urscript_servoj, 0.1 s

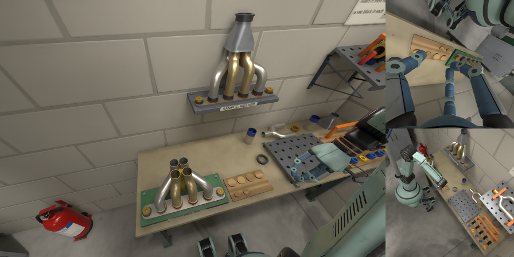R joints 61 9 116 23 79 -163, 191 -229 995, 1 50 -87, 0 87 50, 34, tips 0 -58 147, 8 5 147, -7 4 147. Torso joints 210. Base. Head -14 45. Camera 55 189 1461, 69 -18 -70, -25 -97 0
servoj([1.0693, 0.1611, 2.0193, 0.4006, 1.3746, -2.8511])
rq_move(193)
set_thumb([0.000, -0.058, 0.147])
set_index([0.008, 0.005, 0.147])
set_middle([-0.007, 0.004, 0.147])
set_torso([0.210])
set_base([0.000, 0.000, 0.0000])
set_head([-0.2505, 0.7792])

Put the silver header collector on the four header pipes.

servoj([1.0700, 0.1638, 2.0168, 0.4004, 1.3759, -2.8517])
rq_move(195)
set_index([0.007, 0.004, 0.147])
set_middle([-0.007, 0.004, 0.146])
set_base([0.004, -0.035, -0.0004])
